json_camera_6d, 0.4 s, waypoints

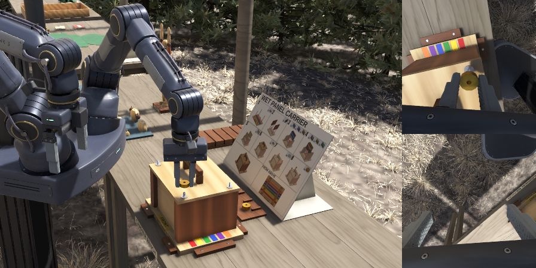R -292 47 1073, -2 91 41, 27 -39 88, 110. L -44 127 1291, -3 91 41, -99 2 -11, 26. Base. Camera 1629, 2 -91 -41
{"right": {"position": [-0.292, 0.047, 1.073], "rotation": [-0.962, -0.133, 0.238, 0.271, -0.388, 0.881], "gripper": 0.110}, "left": {"position": [-0.044, 0.127, 1.291], "rotation": [0.109, 0.412, -0.905, -0.994, 0.020, -0.111], "gripper": 0.026}, "base": [0.000, 0.000, 0.000]}

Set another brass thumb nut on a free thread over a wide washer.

{"right": {"position": [-0.292, 0.047, 1.073], "rotation": [-0.962, -0.133, 0.238, 0.271, -0.387, 0.881], "gripper": 0.110}, "left": {"position": [-0.045, 0.137, 1.295], "rotation": [0.109, 0.412, -0.905, -0.994, 0.019, -0.111], "gripper": 0.000}, "base": [0.000, 0.000, 0.000]}
